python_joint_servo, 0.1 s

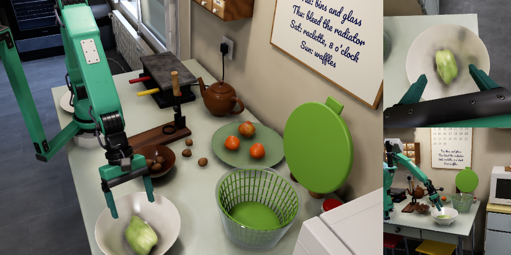R joints 44 18 114 19 169, 365 -351 129, 34 -32 -88, -56 -82 9, 93. Camera 706 -834 821, -28 74 -61, 94 35 0
arm.servo_j([0.765, 0.322, 1.997, 0.338, 2.952])
arm.gripper.move(0.093)

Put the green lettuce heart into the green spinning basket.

arm.servo_j([0.761, 0.406, 1.989, 0.258, 2.967])
